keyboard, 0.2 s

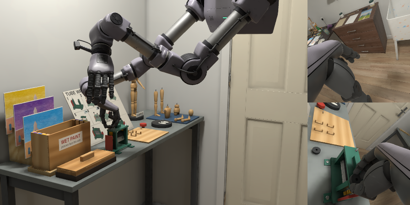R -207 475 1825, 0 100 0, 90 0 45, 18, tips 15 29 124, 22 63 125, 5 61 124, -12 42 56, -28 40 51. L -190 228 1225, -12 99 -2, -15 0 99, 96, tips 15 12 123, 26 -105 124, 5 -106 125, -16 -106 122, -40 -102 103. Base. Camera 601, 0 20 98, 100 0 0

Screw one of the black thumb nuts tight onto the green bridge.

R> a1 r1 q5 x13 thumb -3 -15 5 index 1 10 3 middle 0 5 2
